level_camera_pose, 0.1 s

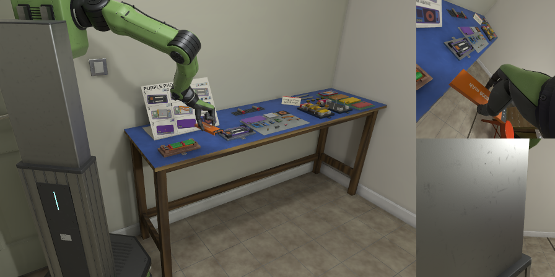R 4 547 1258, 21 96 -21, 83 -6 56, 26, tips 15 19 124, 15 74 125, 7 46 63, -10 43 55. Base. Camera 722, 0 44 90, 100 -1 0
R501637564521596479583494556026t500500500i500500500m500500500r500500500 B500500500

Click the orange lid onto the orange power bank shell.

R497636566517597485590491543011t501521495i503478495r500499501
